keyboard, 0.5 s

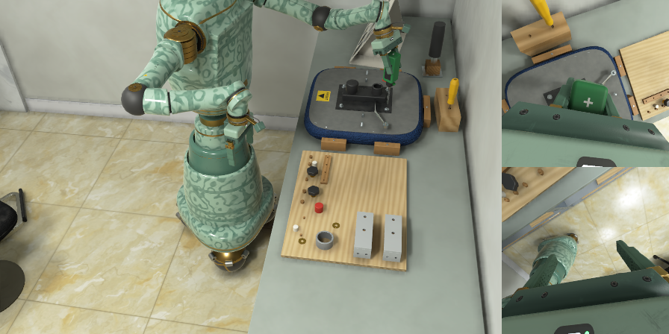R -101 1164 1406, -1 100 0, -45 0 -89, 110. L 442 1120 1775, 29 91 -28, -70 1 -71, 42. Base. Camera 1367, -4 66 75, 100 6 0

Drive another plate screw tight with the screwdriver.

L> a2 f9 s1 x40
